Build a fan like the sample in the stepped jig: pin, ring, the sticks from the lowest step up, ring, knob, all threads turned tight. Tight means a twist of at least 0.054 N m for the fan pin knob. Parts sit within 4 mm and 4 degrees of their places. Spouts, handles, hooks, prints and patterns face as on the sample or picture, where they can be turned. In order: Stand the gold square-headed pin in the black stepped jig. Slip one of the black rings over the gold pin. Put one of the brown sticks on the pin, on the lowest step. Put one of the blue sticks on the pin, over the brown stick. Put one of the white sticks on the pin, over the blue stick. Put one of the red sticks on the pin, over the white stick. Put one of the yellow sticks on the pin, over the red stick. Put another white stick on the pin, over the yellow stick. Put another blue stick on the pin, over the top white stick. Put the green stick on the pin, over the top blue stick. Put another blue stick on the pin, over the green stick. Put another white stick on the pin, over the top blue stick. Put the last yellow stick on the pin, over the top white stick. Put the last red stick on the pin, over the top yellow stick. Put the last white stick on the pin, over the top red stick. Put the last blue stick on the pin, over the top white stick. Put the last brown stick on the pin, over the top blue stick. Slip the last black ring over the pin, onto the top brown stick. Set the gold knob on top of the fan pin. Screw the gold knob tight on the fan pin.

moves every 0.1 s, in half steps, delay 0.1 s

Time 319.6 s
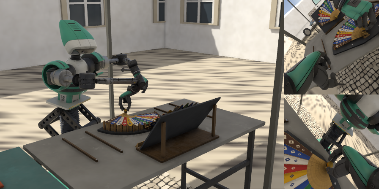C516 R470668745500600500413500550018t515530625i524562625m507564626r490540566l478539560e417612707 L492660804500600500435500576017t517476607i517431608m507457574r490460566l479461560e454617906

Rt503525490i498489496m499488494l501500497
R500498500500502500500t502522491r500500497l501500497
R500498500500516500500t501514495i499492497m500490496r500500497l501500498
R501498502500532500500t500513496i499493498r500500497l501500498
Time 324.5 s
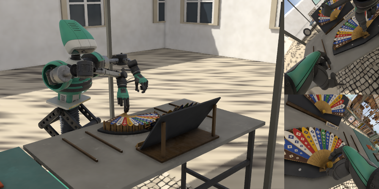C516 R471668745500600500528500404031t515524624i524570625m506571625r490541560l478540555e413594707 L492660804500600500435500576017t517476607i517431608m507457574r490460566l479461560e454617906

R497498503502396499500t500499500i500501500r500500504l500500503
R497498503502394499500r500500502l500500502e426492433
R496498501502392499500r500500502l501499503
R497498503502392499500e417506440
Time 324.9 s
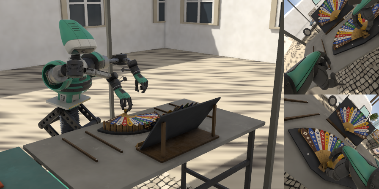C516 R470668746499600500586500449033t515523624i524571625m506571625r490540565l478540558e399593694 L492660804500600499435500576017t517476607i517431608m507457574r490460566l479461560e454616906

R496500501502394499500
R498498501501394498500e431516459
R500498500503404497500
R499496498504416499500
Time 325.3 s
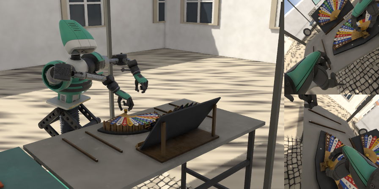C516 R470668746500600499598500520033t515523624i524571625m506571625r490540566l479539560e386595686 L492660804500600500435500576017t517476607i517431608m507457574r490460566l479461560e454617906

R501498498502422499500
R502498499502424499500
R502498499502424499500
R501500498502420499500
